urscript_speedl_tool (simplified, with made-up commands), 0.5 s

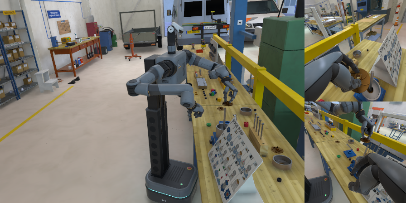R 217 650 1295, -17 91 38, 91 0 41, 24, tips 17 26 124, 25 67 125, 6 67 125, -13 40 66. L 483 620 1436, -32 90 -30, -78 -7 62, 7, tips 16 -30 124, 25 -62 125, 6 -45 64, -14 -42 57. Base. Camera 933, -3 38 92, 100 7 0

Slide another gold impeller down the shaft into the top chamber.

right: speedl(in_tool([0.000, 0.000, 0.000, 0.00, 0.00, 0.00]), a=5)
right: rq_move(190)
right: set_thumb([0.000, 0.000, 0.000])
right: set_index([0.000, 0.000, 0.000])
right: set_middle([0.000, 0.000, 0.000])
right: set_ring([0.000, 0.000, 0.000])
left: speedl(in_tool([0.044, -0.005, 0.022, -0.02, 0.01, 0.00]), a=5)
left: rq_move(255)
left: set_thumb([0.000, 0.000, 0.000])
left: set_index([0.000, 0.000, 0.000])
left: set_middle([0.000, 0.000, 0.000])
left: set_ring([0.000, 0.000, 0.000])
set_base([0.000, 0.000, 0.000])
